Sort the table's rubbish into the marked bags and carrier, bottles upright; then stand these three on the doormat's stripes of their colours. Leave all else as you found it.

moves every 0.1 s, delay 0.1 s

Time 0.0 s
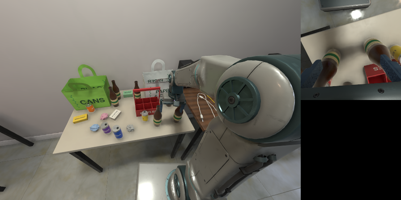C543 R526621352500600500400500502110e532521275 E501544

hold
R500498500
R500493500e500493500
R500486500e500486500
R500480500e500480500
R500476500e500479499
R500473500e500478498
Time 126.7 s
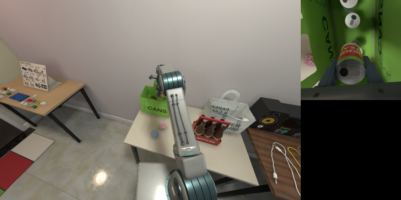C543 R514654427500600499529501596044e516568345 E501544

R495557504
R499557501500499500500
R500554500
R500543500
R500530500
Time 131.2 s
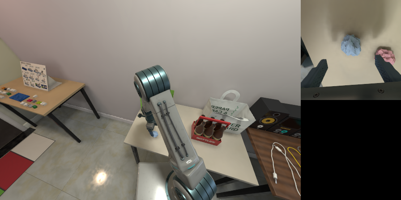C543 R503683355520598494530500595090e496547319 E501544

hold
R502513501
R504526501
R505534501
R504534500
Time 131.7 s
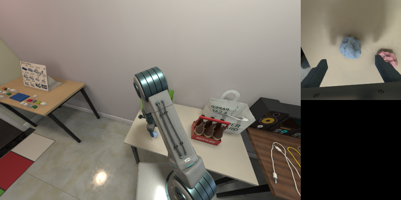C543 R504689356520598494530500595090e494553324 E501544

R503530498
R502524499500500500460
R501514500500500500460
R501507500500500500460
hold
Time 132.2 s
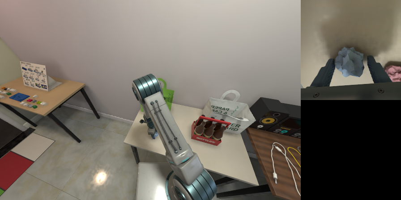C543 R505701355520598493530500595052e491561330 E501544

hold
hold
hold
hold
hold
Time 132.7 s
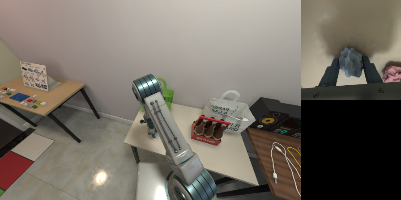C543 R505701356520598494530500595041e491561330 E501544

hold
R502487501500500500495
R506471503
R519460505e525468484
R533459507
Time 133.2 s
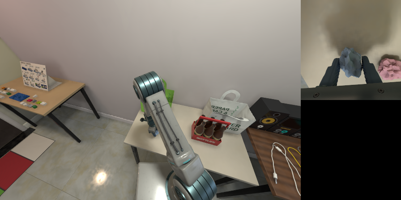C543 R508691357520598494530500595040e496553326 E501544

R542461508
R545462508
R545464508
R546465510
R546466511
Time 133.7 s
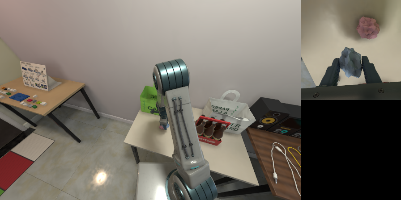C543 R531672361520598494530500595040e513540319 E501544

R547467511
R548469512
R549471513
R550473516
R550475517
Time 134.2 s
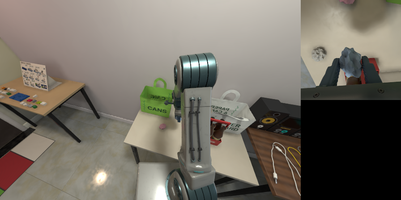C543 R555656367520598494530500595040e527535314 E501544

R551479518
R552481519
R552484520
R553485521
R554488520e528511513
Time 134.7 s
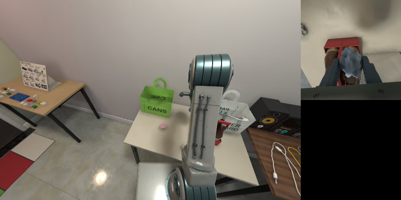C543 R582647377520598493530500595040e538537318 E501544

R555490518e529512513
R556493514500499500500
R557495511
R557498508
R558500505
